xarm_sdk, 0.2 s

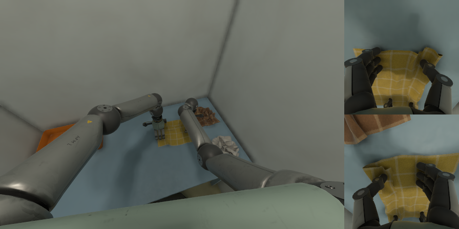R 613 -178 819, 1 1 -100, -100 -5 -1, 66, tips 0 -42 145, 23 41 146, 0 42 146, -23 41 146. L 592 25 818, 0 0 -100, 100 5 0, 90, tips 0 52 145, 23 -53 147, 0 -56 147, -23 -53 147. Base. Head -7 52. Camera 129 -9 1590, 61 -7 -79, -12 -99 0
right.set_servo_cartesian([613.4, -177.8, 818.6, -179.4, 0.8, -87.1])
right.set_gripper_position(446)
right.move_thumb(0.0, -42.3, 145.0)
right.move_index(23.0, 40.8, 146.5)
right.move_middle(0.0, 41.6, 146.5)
right.move_ring(-23.0, 41.1, 146.5)
left.set_servo_cartesian([591.9, 25.5, 818.2, 179.8, -0.1, 92.7])
left.set_gripper_position(604)
left.move_thumb(0.0, 51.7, 145.5)
left.move_index(23.0, -53.3, 146.9)
left.move_middle(0.0, -55.5, 147.0)
left.move_ring(-23.0, -53.1, 146.8)
base.move(0.0, 0.0, 0.0)
head.move(-6.8, 51.7)

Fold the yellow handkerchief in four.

right.set_servo_cartesian([615.8, -177.0, 816.4, -179.0, 1.0, -87.0])
right.set_gripper_position(487)
right.move_thumb(0.0, -46.3, 145.0)
right.move_index(23.0, 40.8, 147.5)
right.move_middle(0.0, 44.6, 146.5)
right.move_ring(-23.0, 43.7, 146.5)
left.set_servo_cartesian([593.7, 25.8, 815.9, 179.5, -0.1, 92.6])
left.set_gripper_position(645)
left.move_thumb(0.0, 57.7, 145.5)
left.move_index(23.0, -56.3, 146.9)
left.move_middle(0.0, -56.5, 147.0)
left.move_ring(-23.0, -56.1, 146.8)
base.move(0.0, 0.1, 0.0)
head.move(-6.7, 51.6)
